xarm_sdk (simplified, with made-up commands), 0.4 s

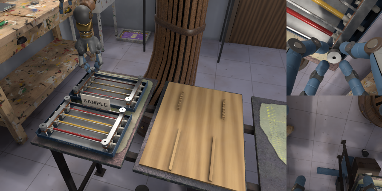R 462 -353 236, 0 0 -100, 0 100 0, 195, tips 0 -110 179, 109 0 179, 0 109 179, -109 0 179. L 630 78 71, 0 0 -100, 94 33 0, 35, tips 0 27 178, 27 0 179, 0 -28 179, -28 0 179. Camera 1049 1027 730, -48 -59 -65, -77 63 -1
right.set_servo_cartesian([462.1, -353.4, 236.3, 180.0, -0.1, 180.0])
right.set_gripper_position(850)
right.move_thumb(0.0, -109.6, 178.9)
right.move_index(109.4, 0.0, 179.0)
right.move_middle(0.0, 109.4, 179.0)
right.move_ring(-109.4, 0.0, 179.0)
left.set_servo_cartesian([629.6, 78.2, 70.9, 179.9, 0.0, 109.1])
left.set_gripper_position(154)
left.move_thumb(0.0, 27.3, 178.4)
left.move_index(27.1, -0.1, 178.9)
left.move_middle(-0.1, -27.8, 179.0)
left.move_ring(-27.7, -0.1, 178.8)

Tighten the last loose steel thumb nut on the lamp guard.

right.set_servo_cartesian([462.0, -353.5, 236.3, 180.0, -0.1, 180.0])
left.set_servo_cartesian([629.0, 78.5, 67.7, 180.0, -0.2, 110.3])
left.set_gripper_position(92)
left.move_thumb(0.0, 20.7, 179.5)
left.move_index(19.2, -0.1, 179.0)
left.move_middle(-0.1, -18.8, 179.2)
left.move_ring(-19.8, -0.1, 179.0)
